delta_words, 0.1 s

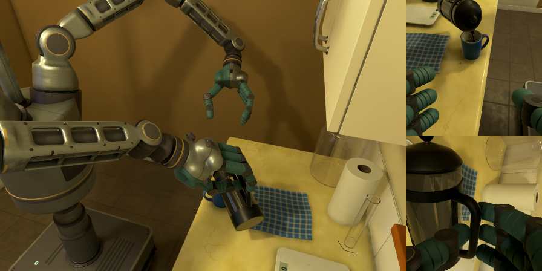R 122 624 621, 77 61 21, 61 -79 6, 7, tips 0 -20 231, 37 12 234, 0 16 234, -37 14 233. L 110 640 1030, -11 59 -80, -99 0 14, 117, tips 0 74 232, 37 -71 235, 0 -71 235, -37 -71 235. Camera 855, 1 59 81, 100 -1 0

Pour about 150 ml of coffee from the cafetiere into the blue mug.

R left 1 up 2 away 1 close 7t500518492i500497499m500491496r500493497 L right 0 open 1t500500500i500500500m500500500r500500500
